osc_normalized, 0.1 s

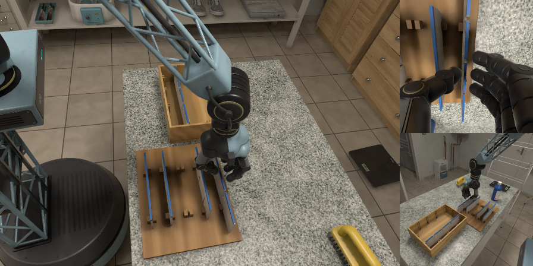R 610 -360 966, 9 -1 -100, 99 -11 9, 13, tips 0 -19 175, 30 17 178, 0 17 178, -30 17 178. Camera 385 -697 1610, 25 57 -79, 95 -30 8

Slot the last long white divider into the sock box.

[-0.001, 0.001, -0.031, 0.000, 0.000, 0.000, 0.83, 0.000, 0.000, 0.000, 0.000, 0.000, 0.000, 0.000, 0.000, 0.000, 0.000, 0.000, 0.000]
